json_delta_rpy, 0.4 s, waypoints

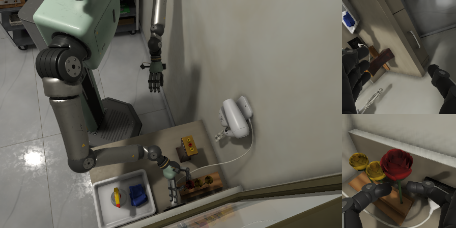R 644 -400 922, 86 -36 -35, -37 -93 4, 20, tips 0 -20 129, 23 101 131, 0 18 131, -23 101 131. L 355 81 942, 33 -63 -71, 19 78 -60, 94, tips 0 57 145, 23 -55 147, 0 -55 147, -23 -55 146. Base. Camera 445 -581 2064, 2 42 -91, 96 26 14

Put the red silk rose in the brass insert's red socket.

{"right": {"position": {"x": 16.6, "y": -8.1, "z": -7.1}, "rotation": {"roll": -0.4, "pitch": 0.2, "yaw": 0.1}, "thumb": {"thumb_x": 0.0, "thumb_y": 0.0, "thumb_z": -0.1}, "index": {"index_x": 0.0, "index_y": 2.6, "index_z": -2.5}, "middle": {"middle_x": 0.0, "middle_y": 0.1, "middle_z": 0.4}, "ring": {"ring_x": 0.0, "ring_y": 1.8, "ring_z": -1.7}}, "left": {"position": {"x": 0.1, "y": -0.6, "z": 0.1}, "grip": 0.76, "thumb": {"thumb_x": 0.0, "thumb_y": 0.2, "thumb_z": 0.0}, "index": {"index_x": 0.0, "index_y": -0.3, "index_z": 0.0}, "middle": {"middle_x": 0.0, "middle_y": -0.3, "middle_z": 0.0}, "ring": {"ring_x": 0.0, "ring_y": -0.1, "ring_z": -0.1}}}
